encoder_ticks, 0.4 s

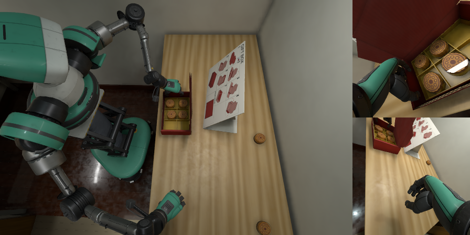R joints 44 41 -7 83 72 -94 -50, 550 -326 929, 1 0 -100, 50 86 0, 20, tips 15 29 124, 21 64 125, 4 64 125, -13 65 122, -27 67 109. L joints 90 64 -106 128 34 -78 85, 447 231 836, -3 16 -99, -98 -20 0, 44, tips 14 -6 124, 15 -87 125, 6 -43 74, -10 -40 66, -22 -39 59. Torso joints 240. Base. Camera 597 -298 1758, -11 39 -92, 98 21 -3
2553,2509,1965,2990,2873,974,1475,20,15,29,124,21,64,125,4,64,125,-13,65,122,-27,67,109,3068,2774,840,3503,2430,1160,3014,44,14,-6,124,15,-87,125,6,-43,74,-10,-40,66,-22,-39,59,240,0,0,2048

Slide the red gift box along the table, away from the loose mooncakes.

2552,2508,1964,2989,2871,975,1474,20,15,29,125,21,64,125,4,64,125,-13,65,122,-27,67,109,3083,2898,814,3523,2415,1235,2949,44,14,-6,125,14,-87,126,6,-43,74,-10,-40,65,-21,-39,59,241,0,0,2048
